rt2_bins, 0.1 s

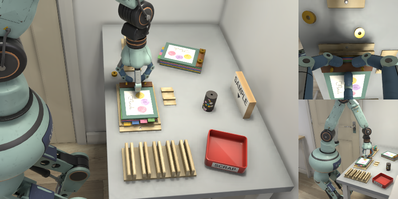R 318 96 833, 4 -8 -100, 85 -52 7, 25, tips 0 -20 132, 16 7 131, -20 12 132. Base. Camera 199 -667 1558, 15 68 -72, 99 -14 7

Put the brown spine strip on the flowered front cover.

0 128 128 128 128 128 128 186 128 125 129 131 130 129 126 129 128 128 128 128
